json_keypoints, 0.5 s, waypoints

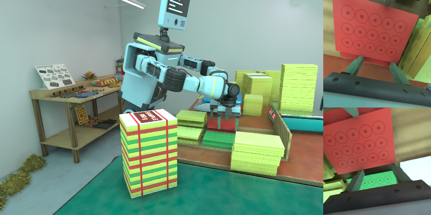R 561 -244 54, 1 -4 -100, 100 8 0, 76. L 496 -118 54, 0 3 -100, -100 -8 0, 75. Base. Camera 668 -1323 464, -40 87 -27, 91 41 -2
{"right": {"points": [560.5, -239.6, 174.3, 513.3, -248.0, 54.3, 609.0, -240.1, 54.5]}, "left": {"points": [496.5, -121.9, 174.0, 448.8, -122.2, 54.1, 543.4, -114.3, 54.0]}, "base": [0.0, 0.0, 0.000]}

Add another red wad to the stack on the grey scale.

{"right": {"points": [541.5, -190.5, 250.7, 494.5, -194.0, 130.4, 590.5, -192.6, 131.2]}, "left": {"points": [486.4, -73.6, 250.4, 438.3, -72.4, 130.6, 533.3, -71.6, 130.2]}, "base": [-0.1, 0.1, 0.000]}
